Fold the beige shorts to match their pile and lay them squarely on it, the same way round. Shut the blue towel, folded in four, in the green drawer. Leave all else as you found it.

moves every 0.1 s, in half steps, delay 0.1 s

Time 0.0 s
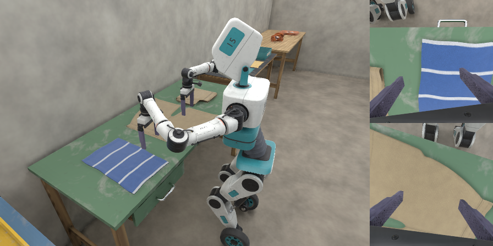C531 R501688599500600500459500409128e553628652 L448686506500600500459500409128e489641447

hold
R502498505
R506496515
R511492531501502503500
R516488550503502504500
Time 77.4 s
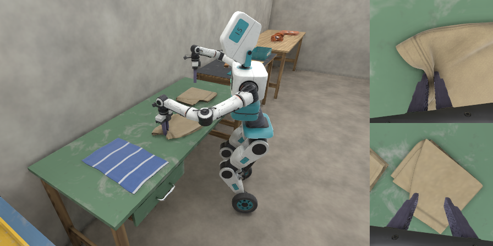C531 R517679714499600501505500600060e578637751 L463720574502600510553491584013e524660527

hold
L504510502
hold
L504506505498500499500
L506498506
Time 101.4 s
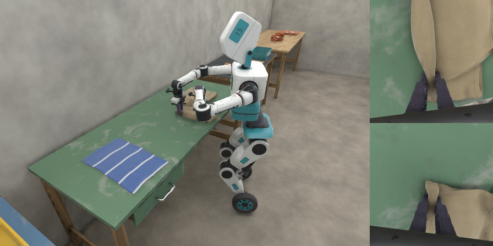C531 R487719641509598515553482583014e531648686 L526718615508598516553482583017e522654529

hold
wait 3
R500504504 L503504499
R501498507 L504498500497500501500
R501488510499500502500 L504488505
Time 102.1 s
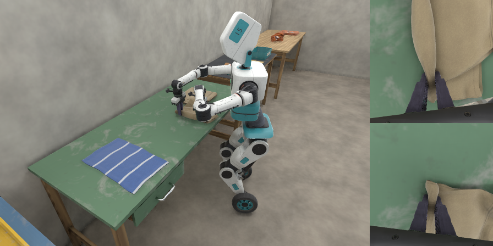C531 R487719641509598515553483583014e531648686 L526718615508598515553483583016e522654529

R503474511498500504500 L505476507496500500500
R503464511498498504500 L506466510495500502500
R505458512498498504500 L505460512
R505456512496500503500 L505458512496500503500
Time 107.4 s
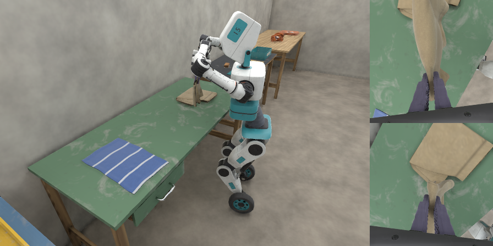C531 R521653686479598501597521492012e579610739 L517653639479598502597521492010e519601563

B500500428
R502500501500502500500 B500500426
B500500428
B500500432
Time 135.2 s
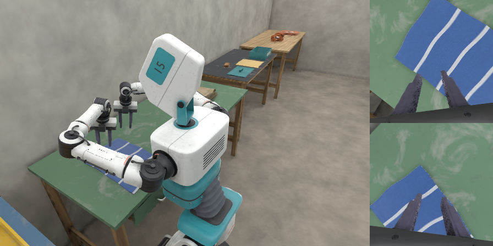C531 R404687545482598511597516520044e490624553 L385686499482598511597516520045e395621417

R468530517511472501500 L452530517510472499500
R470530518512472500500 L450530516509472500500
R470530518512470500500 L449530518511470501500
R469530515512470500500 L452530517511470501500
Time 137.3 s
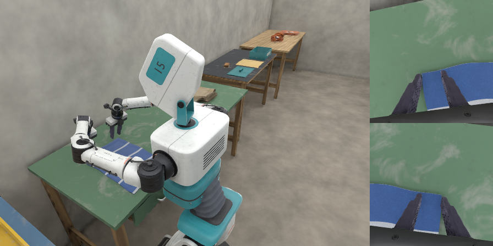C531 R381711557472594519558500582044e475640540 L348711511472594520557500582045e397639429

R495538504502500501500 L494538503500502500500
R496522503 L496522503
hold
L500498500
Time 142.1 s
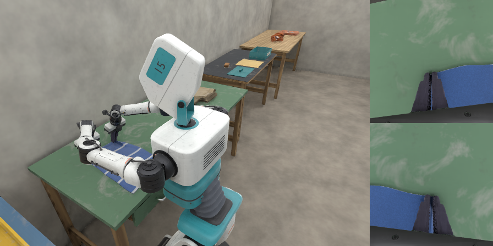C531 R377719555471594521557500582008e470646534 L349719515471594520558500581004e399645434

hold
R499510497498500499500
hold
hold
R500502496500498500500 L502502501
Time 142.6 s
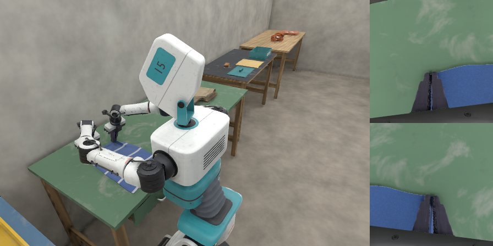C531 R377719555472594520558500582008e470646533 L349719515471594520558500581004e399645434

R503494495500496500500 L505494498500502500500
R506476494502492505495 L509476496503506504500
R512458491504490509500 L513458493507510508500
R518446487507488513500 L517446489510514510500
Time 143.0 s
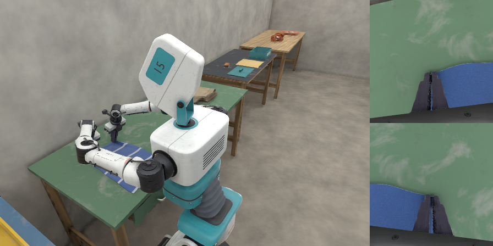C531 R378717554469593520555500584007e473644538 L350717515471593521560500580004e398643431

R520444484508486514500 L522446485510516510500
R521450482508484514500 L525450484512516511500
R524458481508484515500 L524456486512514511500
R527462480506486515500 L525462484512514511500
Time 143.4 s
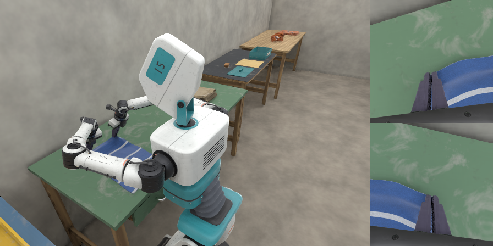C531 R382705551457588522546500589004e484636550 L355705512465588533568500573004e392636417

R527464480506486515500 L527464483514514512500
R528466479507486517500 L529466480514514512500
R528468479507486517500 L529470480514514512500
R530472478505486516500 L531472481514514512500
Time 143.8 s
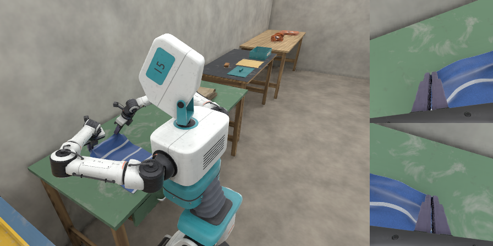C531 R388696546444580522536500593004e495631558 L361696508461580545575500566004e390633403

R531474476504486518500 L532474479515514510500
R531478476506488519500 L533476477515514510500
R531482476506488519500e546502520 L533482477515512510500e505502441
R531488476505488516500 L532488479514510508500e505508448
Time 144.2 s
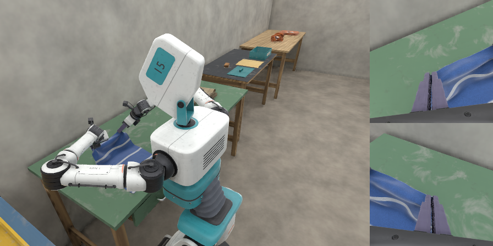C531 R395690541431570519527500596004e506631564 L368690503459570558582500558004e390634389

R528492481502490513500 L528492481512510507500e506514455
R519498485501494510500 L519496485509506505500
R511498492501496507500 L511498492505504503500
R505498496 L506500497
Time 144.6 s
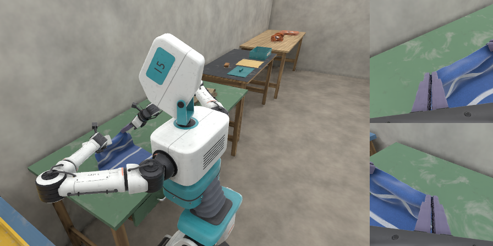C531 R401688537423562516520500598004e514633568 L374688499459562567585499552004e391636380

R501500498
hold
hold
hold
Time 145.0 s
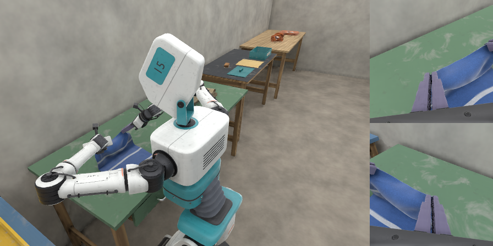C531 R402688536422561515520500598004e515633568 L375688498460561568586499551004e392636379

B496500500
B486500500
B472500500
B458500500
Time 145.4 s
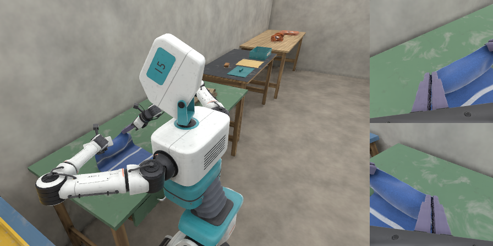C531 R403688535422561515520501598004e517633567 L377688497460561568586499551004e394636377

B448500501
B444500501
B443500500
B447500500
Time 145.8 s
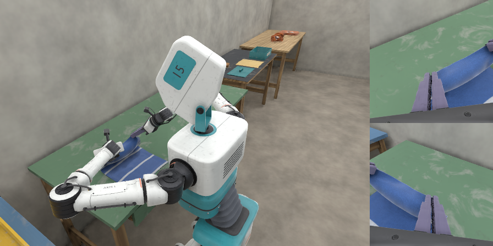C531 R421688522422561515520500598004e534633554 L394688484459561568586500552004e411636364

B455500500
B466500500
B479500500
hold
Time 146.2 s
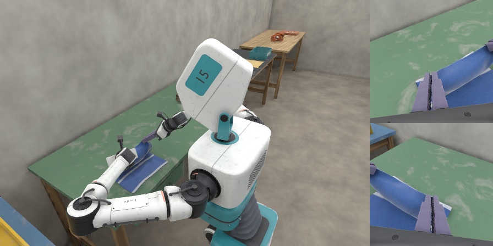C531 R437687510422560515520500598004e551633542 L410687473459561568586500552004e428636352

hold
B500500500
hold
R503496499 L504496497502502501500
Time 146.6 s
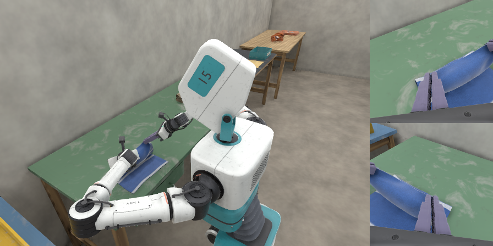C531 R439688509422561515520501598004e553633541 L412688471460561568586499552004e430636351

R502500501501498503500 L499500497504504502500
R502502501501494507500 L498502499507504504500
R504500500503492511500 L503500499508506507500
R505500498502492513500 L504500497510508507500
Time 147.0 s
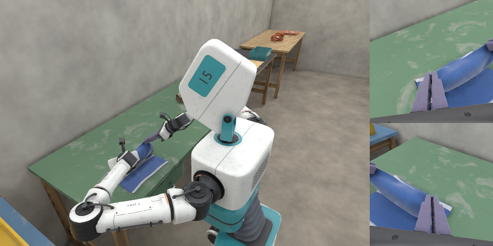C531 R440688509420559514518500598004e555635541 L413688470460559570587499550004e430638349

R506504497501492514500 L506504497514510508500
R507506495502490517500 L507506495517510507500
R508506493502490517500 L507506495517510507500
R507508490501490514500e534548505 L509508496513510505500
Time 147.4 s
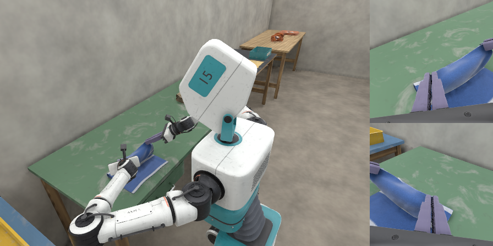C531 R442689508414549510512500599004e561641543 L414689469461549578590500544004e432643343

R508510493500492512500e532568499 L510510494511506506500
R507508492500494512500e536594492 L511510497509506505500e511542479
R507508495500494512500e540614481 L509510496510506503500e521564475
R507508495500494512500e542618468 L509508496510506503500e525576475
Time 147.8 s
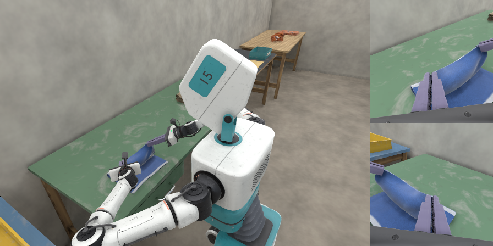C531 R443691506409541505506501600004e568656543 L417691469464541584592500539004e434650338

R509512496501496510500e541614458 L508512493509504505500e533582477
R511514497501498510500e537600452 L508514493509504505500e537580479
R511516497500498512500e537588449 L509516491510504503500e542576482
R513526493500496512500e539590437 L510524490510502503500e551582482
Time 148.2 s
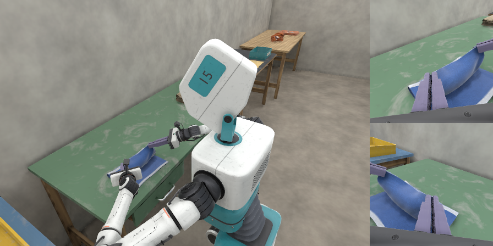C531 R445693505406534502502500600004e577680535 L419693467467534588593500536004e441667333

R516534491499496511500e542586427 L516532488511502504500e561584483
R518538492500498509500e539568432 L514538487510502503500e561572483
R516538491501500507500e532550442 L512538486505500503500e554556488
R512530491e523534458 L510530490504500502500e541538492
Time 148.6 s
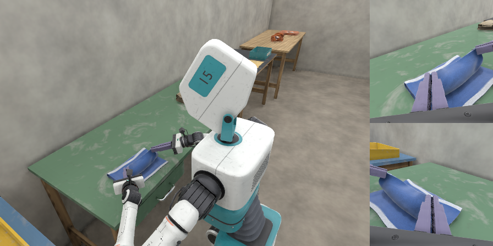C531 R448699504404527500500501600004e586697520 L421699465467527591594500534004e453684329

R507518495501500503500 L507518495
R504508497 L504510497
R501504498
hold
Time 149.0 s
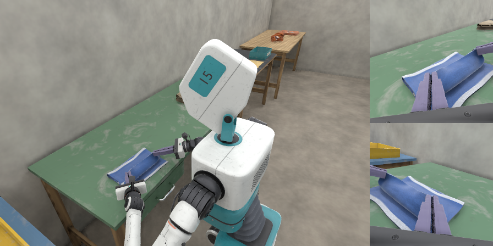C531 R451704502403524500500500600004e589702514 L423704463467525591594500534004e459689328

hold
hold
R507508495 L509510496502502501500
R513518489500498500500e517510482 L517518493
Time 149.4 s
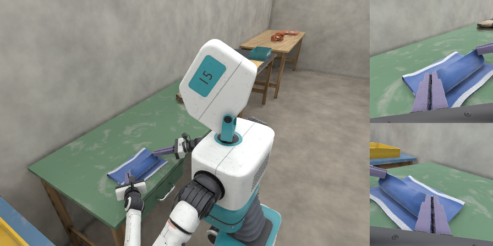C531 R451704502403524500500500600004e589702514 L423704463467525591594500534004e459689328

R517522486e522514473 L519520490503502499500e532520492
R516520488500498500500e521512475 L516520491e527516492
R510512494e512506486 L508512493500502500500e516508495
Re504502497 Le505502498
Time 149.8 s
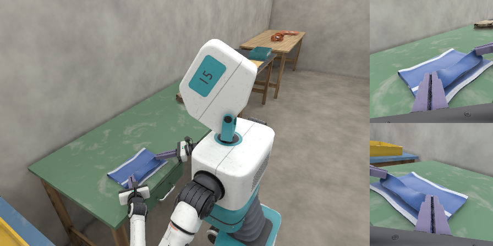C531 R454709500403524499499500600004e593704509 L427709461469524592595500532004e465693326

hold
hold
R502498501500498500540 L500500496500500500540
R505496503500498500540e506496501 L498498492500500500540
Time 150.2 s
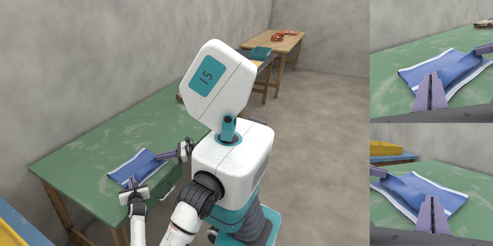C531 R455709500403525499499500600004e594705508 L427709461469524592595500532004e466693326

R506496506499498502540e508500498 L498498492499500502540
R506496506500500500540e507498499 L498498492497500501540e503498495
R504500505500500500527e504498500 L498498495498500499529
Re503500499
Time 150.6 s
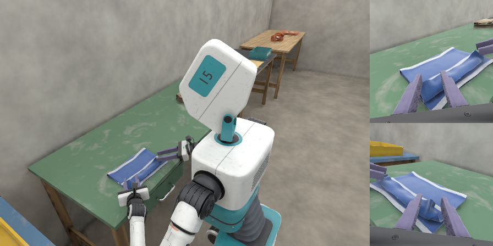C531 R456708501403524498498500600044e595704509 L426708459469525592595500532050e466692324

hold
hold
hold
hold
R504492500499500497500 L501494494
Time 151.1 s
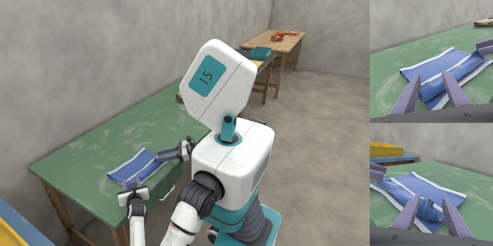C531 R456708501403524498498500600050e595704508 L426708459469525592595500532050e466692324

R512484502500500496500e504498500 L502484488496500498500
R523470504500500491500e508494502 L504470477492500498500e496478482
R531458506500500487500 L507458467489500496500e498472474
R535454507500500487500 L508454461487500495500e488456468
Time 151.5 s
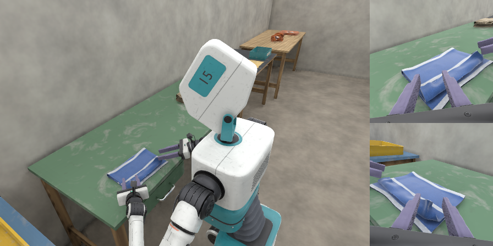C531 R459705501404528498498501600050e596703509 L427705456469527591595500532050e466689321

R533456507500500487500 L506454464489500496500e479442468
R525466504501500489500 L505466473492500498500e483450477
R515480501 L504480484496500500500e490468485
R506492501499500497500 L501492494498500499500e496486495
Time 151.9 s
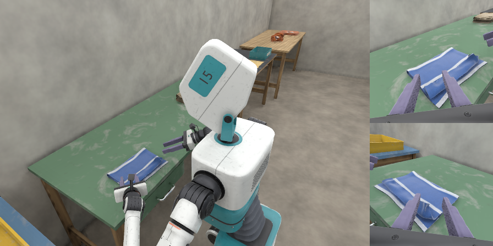C531 R466695503407537499498500600050e598697516 L428695448470536588595500532050e463678315

Le498496499
hold
hold
R501500503502500496490 L500498504497498501540
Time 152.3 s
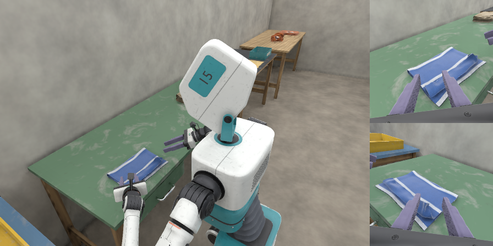C531 R467694503408538498498500600050e597697517 L429694447470537588595500532050e462676314

R504500509504500493500 L498496508494496499540
R508500515505502487500 L495494513490490497540
R513500523507502479500 L494492519487486495540
R515500526508502473500 L491490525482482495540
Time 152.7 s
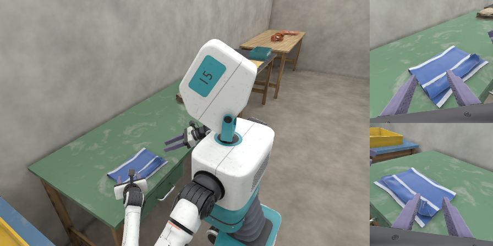C531 R468694505410543500499498600042e596695520 L428694449467541585593501536080e460681319

R518502530510502469500 L492492527478480495529
R519502531510502469500 L494492528478480495500
R520500529510502469500 L494496528478480495500
R519500528511502467500 L494500528476478494500
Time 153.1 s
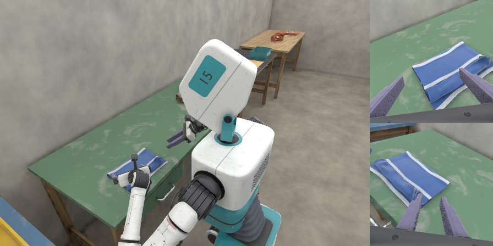C531 R471694511422562505499491600040e587688528 L426691455457554572587503549128e452691340

R518500526510500469500 L494500528476478494500
R519500524511496472500 L494500528478480495500e469478604
R518498521512490474500 L496502528479480493500e468462592
R518498517511482479500 L496504528479478493500e472454589
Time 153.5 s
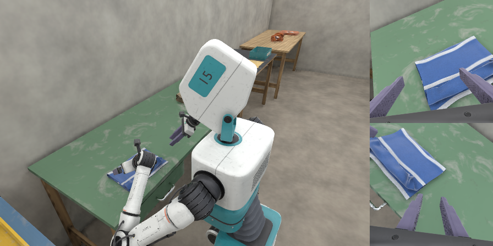C531 R476694517438578511496482598040e577681534 L425691462449567554578510562128e444690366

R519500515511476481500 L497504530479480493500e479452584
R519498515511474481500 L500504534482484488500e485452574
R519496515510476482500 L500508537485486481500e490454565
R520498513510476482500 L502512542488488475500e495458559
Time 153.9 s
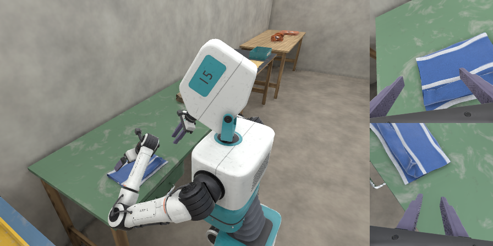C531 R480694521449586509476476594040e574676537 L424692469448578534569515571128e439679385

R524500511511474481500 L504516548489490474500e500458555
R525500509511474481500e496470511 L505522549491490475500e501456548
R524498511512476482500e501462514 L506526547491490475500e501456544
R525498509511476483500e503460515 L505528541492490473500e505460541
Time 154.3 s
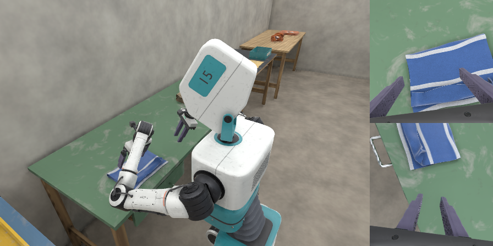C531 R485694523461592507454474585040e573670539 L425696479461589522564509576128e439669398

R526498507510476482500e502460513 L507532533492490473500e508468539
R527498505511476481500e499462511 L508542523491492475500e509480530
R527498505511476481500e497464510 L508552514491494479500e513496523
R525500504509478484500e501468507 L508560507494496485500
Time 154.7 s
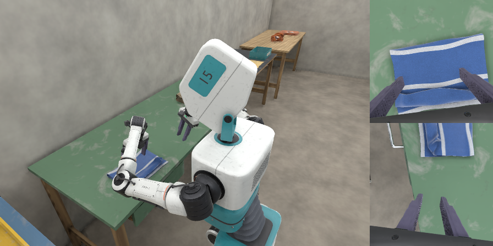C531 R491693525472596509436475572040e573661542 L426704486479597512559503580128e441661407

R521500503508480486500e503472506 L508562502496498491500
R514500499506486489500e502476505 L505546498498500495500
R509500500501492494500e499484502 L504528497499500497500
R504500500e502494501 L501512498
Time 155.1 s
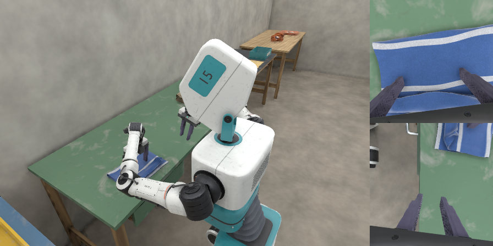C531 R495693526481598511423478560040e573655543 L428716487487599507558501582128e443665409

R502500501501500498500 L500504500
hold
R498500499500500500500
hold
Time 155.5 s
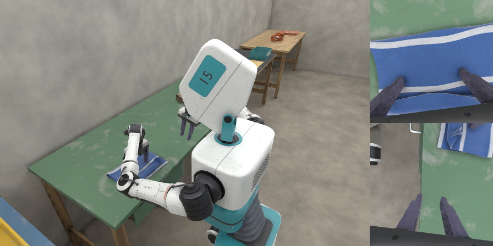C531 R496693526483598512422479559040e573654543 L428718487488599507558501582128e443666409

L503500499
L506500497
L512500491
L519500485
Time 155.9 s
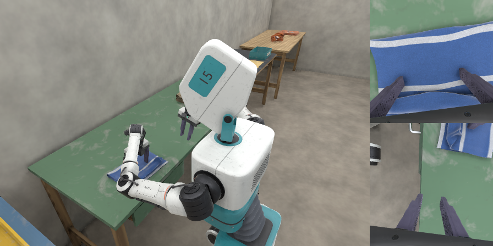C531 R496693526482598511422479559040e573654543 L429717486488599507558501582128e443666408

L526500482
L532500479
L533500477499500497500
L533500477
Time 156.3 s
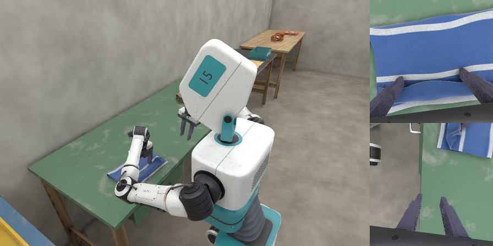C531 R496693526482598511422479559040e573654543 L434717483487599508558501582128e442669404

L533502477e488496480
L533502477e484486480
L530498478e486486483
L528500479e490490485
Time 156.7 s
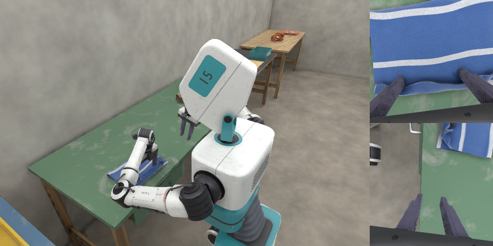C531 R496693526482598511422479559040e573654543 L442718477488599508558501582128e440669400

L522500485e492494489
L514500492e494492494
R500498500 L506500497e496492498
hold
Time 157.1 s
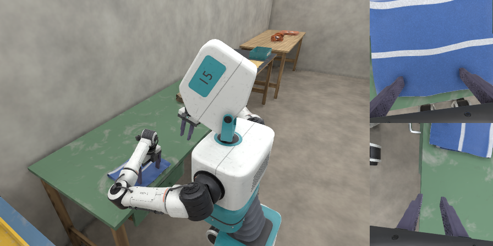C531 R496693526482598511422479559040e573654543 L447717474488599508558501582128e438667397

hold
L500500500500500500460
R504500502 L500492500500500500490
R508500507 L500482500500500500490
R514500512 L499468506500500500490e493472508
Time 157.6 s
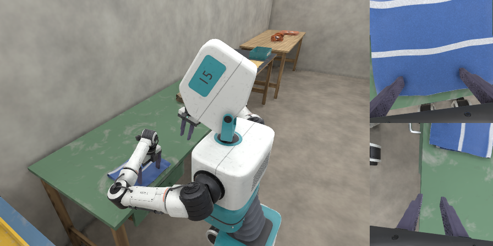C531 R496693526482598511422479559040e574654543 L447717474488599507558501582128e437666397

R520498518500498500500 L500458513500500500460e493456517
R526496523 L501456532500500500460e503458531
R528496524499498497500 L503462549500500500460
R528498524 L503472561500500500460
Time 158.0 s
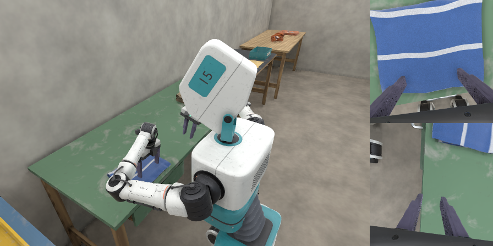C531 R501692530482598511422479559040e580653543 L447708478488599508558500582118e437659401

R530498525499498497500 L503480565
R530496525 L507486567502500501460
R530496525498498499500 L507492567502500501477
R530496525498496499500 L507500567
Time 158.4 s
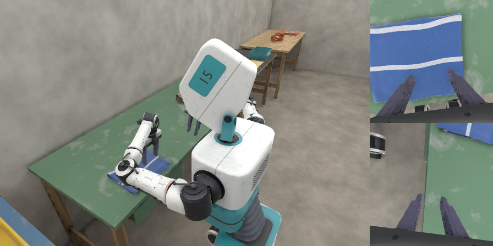C531 R507692535484598510420481558040e587651543 L448704492489599507558501582078e444653415

R529496527 L508504568
R526498523501498498500 L507508563
R522498519 L505510553
R516498513 L503510536
